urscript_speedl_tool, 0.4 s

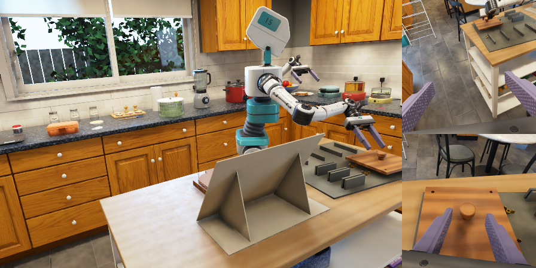R 764 441 1178, 13 57 -81, -99 0 -16, 60. L 770 222 2011, 19 50 -84, -98 3 -21, 128. Base. Camera 535, -2 28 96, 100 6 0

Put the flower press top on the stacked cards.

speedl(in_tool([0.001, -0.007, 0.097, 0.00, 0.00, 0.00]), a=5) # right
rq_move(135) # right
speedl(in_tool([0.000, 0.000, 0.000, 0.00, 0.00, 0.00]), a=5) # left
rq_move(0) # left
set_base([0.000, 0.000, 0.000])
